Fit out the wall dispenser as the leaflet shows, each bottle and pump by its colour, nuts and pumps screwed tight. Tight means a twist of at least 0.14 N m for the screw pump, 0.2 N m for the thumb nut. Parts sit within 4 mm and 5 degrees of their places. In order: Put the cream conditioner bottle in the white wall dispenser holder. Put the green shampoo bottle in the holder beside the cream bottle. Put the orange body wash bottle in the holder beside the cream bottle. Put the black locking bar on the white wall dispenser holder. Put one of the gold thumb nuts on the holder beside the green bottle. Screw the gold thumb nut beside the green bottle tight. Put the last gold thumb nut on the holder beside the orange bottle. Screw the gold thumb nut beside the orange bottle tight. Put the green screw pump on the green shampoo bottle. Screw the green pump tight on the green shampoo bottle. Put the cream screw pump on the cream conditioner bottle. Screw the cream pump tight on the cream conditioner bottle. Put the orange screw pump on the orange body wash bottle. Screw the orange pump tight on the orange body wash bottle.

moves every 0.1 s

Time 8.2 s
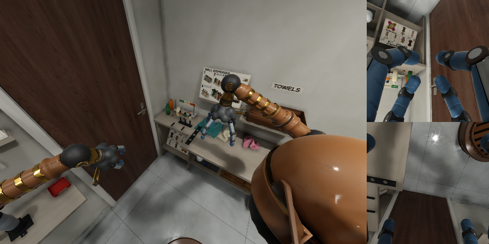C540 R551626383500600500410500456196t500390679i609500679m500609679r391500679e633599336 L405654353498586551431536437044t500532679i531500679m500468679r469500679e335599241 E474540

L495520457481492497500e500504497
L496516458482493497500e501504498
L497513460483495498500e501504498
L498510463484496498500e501503499
L499508466486496498500e501503499
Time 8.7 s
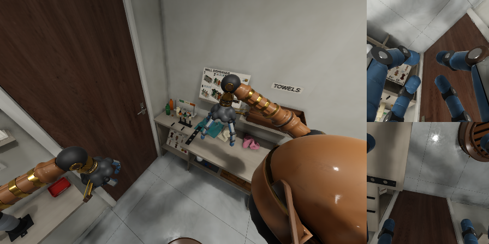C540 R551626383500600500410500456196t500390679i609500679m500609679r391500679e633599336 L403662330498597522440517422044t500532679i531500679m500468679r469500679e334602237 E474540

L499506469488497499500e501503499
L499504473489497499500e501502500
L500502477490498499500e501503501
L500502482492499499500
L500501486494499500500
